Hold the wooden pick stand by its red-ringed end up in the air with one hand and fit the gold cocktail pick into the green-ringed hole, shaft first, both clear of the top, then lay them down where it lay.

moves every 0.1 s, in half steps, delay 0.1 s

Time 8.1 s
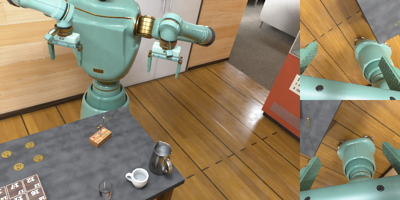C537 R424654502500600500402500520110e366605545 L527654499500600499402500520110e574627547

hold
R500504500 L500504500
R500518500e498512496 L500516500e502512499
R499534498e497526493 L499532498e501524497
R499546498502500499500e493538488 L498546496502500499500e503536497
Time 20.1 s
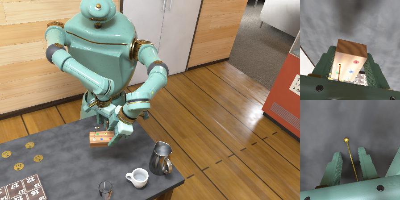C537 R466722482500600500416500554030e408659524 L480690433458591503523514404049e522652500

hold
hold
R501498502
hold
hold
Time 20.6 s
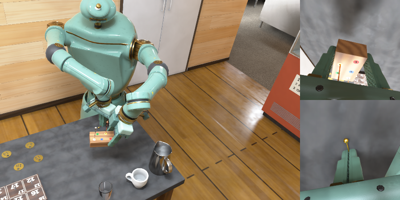C537 R466722482500600500416500554001e408659524 L480690433458591503523514404049e522652500

R500482500
R499464498497498499500
R500450489493492494500
R501442480487484490500
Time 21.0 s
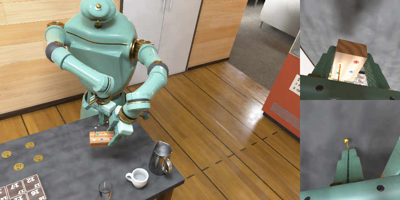C537 R466717481501600499415501553001e408656525 L480690433458591503523514404049e522652500

R501436471480478487500
R504432466474472483500
R502434462468470480500
R502438458466468481500
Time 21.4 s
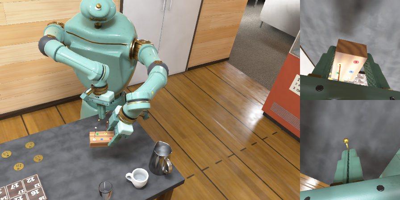C537 R466702474513598483408518535001e401649525 L480690433458591503523514404049e522652500

R502442458465468484500
R504444457464470486500
R504446457462472487500
R504446457461472488500
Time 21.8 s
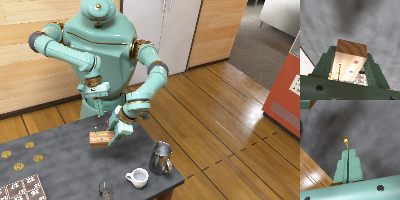C537 R466690465530588463406534505001e391646524 L480690433458591503523514404049e522652500

R503448455459472489500
R503450455458474491500
R503452455456476492500
R503452455456478492500
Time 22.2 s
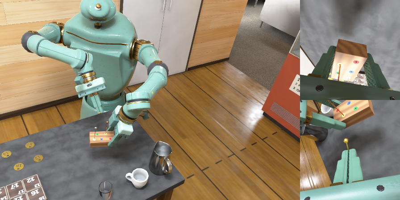C537 R467679455544571445410536475001e384647524 L480690433458591503523514404049e522652500

R503454455455480495500
R503456455453482495500
R505458455452484498500
R505460455452486498500
